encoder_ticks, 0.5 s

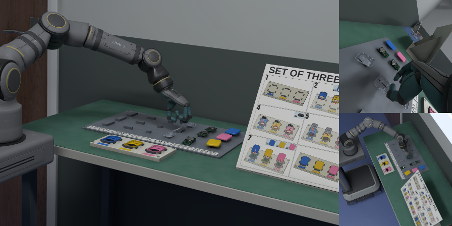R joints -11 63 -57 74 20 45 58, 536 -293 29, 1 0 -100, 3 -100 0, 4, tips 15 26 91, 15 49 91, 5 37 62. Torso joints 485. Base. Camera -993 -1041 503, 86 44 -25, 47 -88 6
1923,2761,1398,2894,2275,2561,2713,4,15,26,91,15,49,91,5,37,62,485,0,0,2048

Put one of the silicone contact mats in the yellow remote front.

1885,2717,1386,2990,2267,2520,2696,0,15,33,91,16,43,92,5,37,63,485,0,0,2048
